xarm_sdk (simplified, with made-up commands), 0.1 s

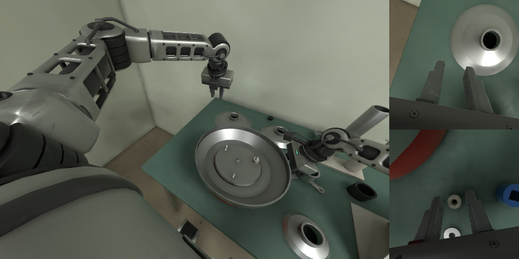R 501 -70 23, -10 36 -93, 96 27 0, 31. L 585 262 190, 34 6 -94, 17 -98 0, 27. Base. Head 35 45. Camera 107 47 488, 58 41 -71, 57 -82 0
right.set_servo_cartesian([501.4, -70.4, 23.3, 179.9, -22.0, 105.9])
right.set_gripper_position(240)
left.set_servo_cartesian([585.4, 261.7, 189.5, 179.9, -19.9, 10.1])
left.set_gripper_position(209)
base.move(0.0, 0.0, 0.0)
head.move(35.1, 45.0)

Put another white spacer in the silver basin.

right.set_servo_cartesian([500.7, -68.9, 18.2, 179.8, -22.0, 106.0])
left.set_servo_cartesian([585.4, 261.7, 189.6, 179.9, -19.9, 10.1])
